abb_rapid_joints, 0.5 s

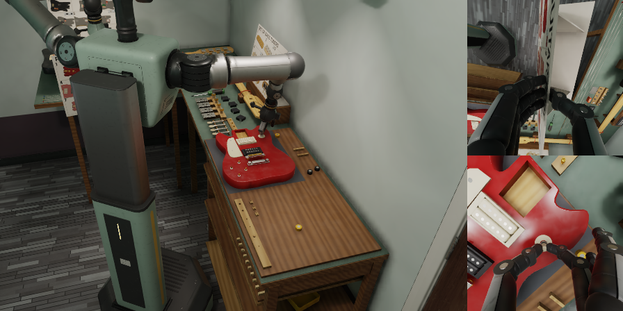R joints 89 55 -121 86 -48 8 128, 545 -356 83, 7 19 -98, 99 -9 6, 3, tips 0 -12 144, 23 81 144, 0 8 146, -23 78 145. L joints 158 62 -146 118 -84 22 -3, 434 413 401, 5 5 -100, 72 69 8, 0, tips 0 9 144, 23 -6 146, 0 -6 146, -23 -6 146. Torso joints 865. Base. Camera -1059 -747 1122, 77 26 -59, 33 -94 2
T_ROB_R: MoveAbsJ [88.8,54.5,-121.2,86.1,-48.1,8.3,128.0], vmax, fine, tool0;
T_ROB_R: g_MoveTo 2.9;
T_ROB_R: Set_thumb [0.0,-12.3,143.6];
T_ROB_R: Set_index [23.0,81.4,143.6];
T_ROB_R: Set_middle [0.0,8.3,146.1];
T_ROB_R: Set_ring [-23.0,77.7,144.7];
T_ROB_L: MoveAbsJ [158.0,62.4,-146.5,118.3,-84.5,22.0,-3.1], vmax, fine, tool0;
T_ROB_L: g_MoveTo 0.0;
T_ROB_L: Set_thumb [0.0,9.0,143.8];
T_ROB_L: Set_index [23.0,-6.4,145.7];
T_ROB_L: Set_middle [0.0,-6.1,145.6];
T_ROB_L: Set_ring [-23.0,-6.0,145.6];
Set_torso [864.6];
Set_base [0.0,0.0,0.0];

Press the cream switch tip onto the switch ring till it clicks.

T_ROB_R: MoveAbsJ [88.2,54.4,-121.3,85.8,-47.7,8.2,127.8], vmax, fine, tool0;
T_ROB_R: g_MoveTo 0.0;
T_ROB_R: Set_thumb [0.0,2.5,136.4];
T_ROB_R: Set_index [23.0,78.1,145.3];
T_ROB_R: Set_middle [0.0,-15.7,133.2];
T_ROB_R: Set_ring [-23.0,78.5,144.8];
T_ROB_L: MoveAbsJ [158.0,62.3,-146.4,118.3,-84.5,22.0,-3.0], vmax, fine, tool0;
T_ROB_L: Set_thumb [0.0,-12.7,130.9];
T_ROB_L: Set_index [23.0,6.8,139.5];
T_ROB_L: Set_middle [0.0,8.8,137.6];
T_ROB_L: Set_ring [-23.0,7.1,139.4];
Set_base [-0.1,-0.1,0.0];
